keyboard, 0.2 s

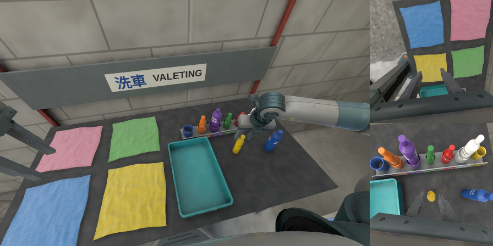R 277 551 407, 1 97 25, 100 0 -5, 46. L -369 343 170, 14 99 3, -21 0 98, 61. Base. Head -12 48. Camera 686, 0 74 67, 100 0 0

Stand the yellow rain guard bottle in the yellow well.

R> x3
